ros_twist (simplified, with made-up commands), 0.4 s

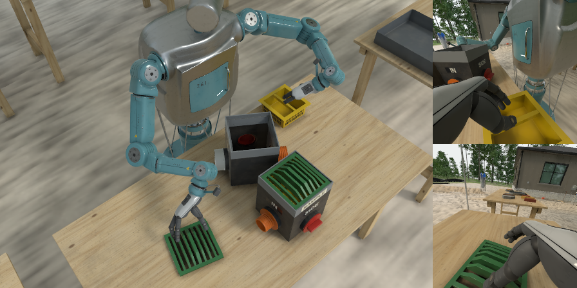R 574 -419 83, 54 -19 -82, -25 -97 6, 93, tips 15 -7 124, 21 101 125, 4 101 125. L 338 288 122, -59 0 -81, 0 100 0, 25, tips 15 -27 124, 21 -66 125, 4 -66 125. Base. Camera 1172 -736 1397, -51 37 -78, 62 78 -3

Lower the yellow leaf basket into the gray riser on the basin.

right_twist: {linear: {x: 0.002, y: -0.002, z: -0.011}, angular: {x: 0.00, y: 0.00, z: 0.00}}
right_gripper: {position: 0.093}
right_thumb: {thumb_x: 0.000, thumb_y: 0.000, thumb_z: 0.000}
right_index: {index_x: 0.000, index_y: 0.000, index_z: 0.000}
right_middle: {middle_x: 0.000, middle_y: 0.000, middle_z: 0.000}
left_twist: {linear: {x: -0.006, y: 0.001, z: -0.014}, angular: {x: 0.00, y: 0.00, z: 0.00}}
left_gripper: {position: 0.025}
left_thumb: {thumb_x: 0.000, thumb_y: 0.000, thumb_z: 0.000}
left_index: {index_x: 0.000, index_y: 0.000, index_z: 0.000}
left_middle: {middle_x: 0.000, middle_y: 0.000, middle_z: 0.000}
cmd_vel: {linear: {x: 0.000, y: 0.000}, angular: {z: 0.000}}
